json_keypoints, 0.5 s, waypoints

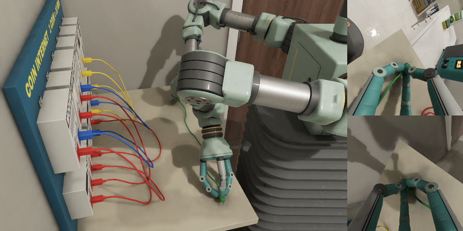R 459 -322 882, 23 -67 -71, -23 67 -71, 4, tips 0 -6 144, 12 4 145, -11 4 146. L 328 191 880, -14 70 -70, -13 69 71, 4, tips 0 6 144, 11 -4 146, -13 -4 145. Base. Camera 450 703 1504, 1 -81 -58, -100 -2 0
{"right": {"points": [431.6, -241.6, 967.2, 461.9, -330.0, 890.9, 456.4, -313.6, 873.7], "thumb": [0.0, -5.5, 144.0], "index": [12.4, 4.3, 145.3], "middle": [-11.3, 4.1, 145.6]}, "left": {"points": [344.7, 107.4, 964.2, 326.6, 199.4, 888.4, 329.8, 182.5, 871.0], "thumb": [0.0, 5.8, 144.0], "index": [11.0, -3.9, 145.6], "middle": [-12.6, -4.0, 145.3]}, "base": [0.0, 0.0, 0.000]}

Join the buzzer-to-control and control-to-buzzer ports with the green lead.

{"right": {"points": [459.6, -194.2, 1066.4, 513.5, -264.9, 985.2, 504.7, -253.2, 971.6], "thumb": [0.0, -0.6, 141.1], "index": [-5.7, -1.6, 135.3], "middle": [5.8, -2.0, 135.5]}, "left": {"points": [353.6, 61.4, 1001.0, 367.7, 154.3, 925.7, 365.6, 140.7, 911.2], "thumb": [0.0, 0.2, 141.1], "index": [-7.0, 2.3, 135.7], "middle": [4.5, 1.0, 136.3]}}
